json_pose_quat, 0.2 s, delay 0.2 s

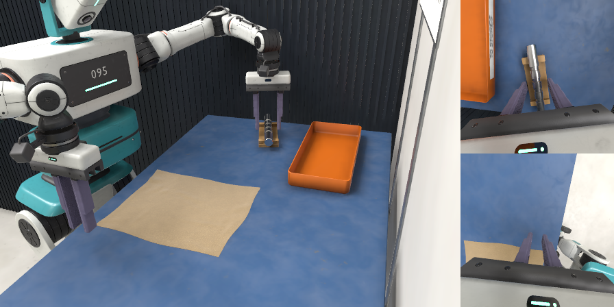R 352 -264 72, 0 0 -100, -98 -17 0, 26. L 415 383 43, 0 0 -100, -88 -48 0, 55. Base. Camera 939 -599 515, -50 73 -45, 84 54 -5
{"right": {"position": [0.352, -0.264, 0.072], "rotation": [0.001, 0.766, -0.642, 0.002], "gripper": 0.026}, "left": {"position": [0.415, 0.383, 0.043], "rotation": [0.001, 0.861, -0.509, -0.001], "gripper": 0.055}, "base": [0.000, 0.000, 0.000]}

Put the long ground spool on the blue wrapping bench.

{"left": {"position": [0.415, 0.383, 0.034], "rotation": [0.000, 0.860, -0.510, 0.000], "gripper": 0.015}}
